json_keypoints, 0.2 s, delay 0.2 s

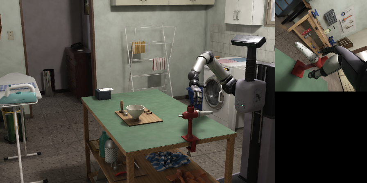R 532 54 199, 26 24 -94, 30 90 31, 71, tips 12 -3 105, 20 81 105, 5 82 105, -9 34 55. Base. Camera 1717 1601 784, -43 -86 -26, -89 45 -1
{"arm": {"points": [500.6, 25.9, 311.0, 517.9, 13.3, 184.4, 545.8, 95.6, 213.0], "thumb": [12.5, -2.8, 104.5], "index": [19.6, 81.0, 105.5], "middle": [5.2, 81.6, 105.4], "ring": [-8.6, 34.1, 55.4]}, "base": [0.0, 0.0, 0.000]}

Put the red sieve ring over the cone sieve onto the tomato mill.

{"arm": {"points": [524.9, -49.2, 292.9, 538.6, -44.9, 165.3, 590.1, 18.9, 205.7], "thumb": [12.6, -2.4, 104.5], "index": [19.5, 80.9, 105.4], "middle": [5.2, 81.0, 105.4], "ring": [-8.6, 34.0, 55.5]}, "base": [-0.1, -0.1, 0.000]}
